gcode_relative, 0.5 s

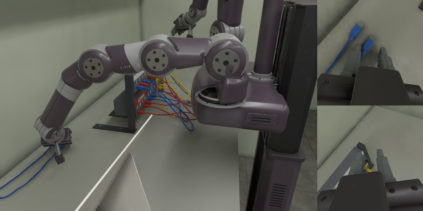R 319 -526 360, 55 -65 -53, -76 -65 0, 28. L 636 121 25, 34 -60 -72, -89 -46 -3, 36. Base. Camera 57 828 563, 24 -88 -41, -97 -25 -1

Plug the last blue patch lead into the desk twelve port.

T2 G91 G1 X2.2 Y-1.1 Z-3.9
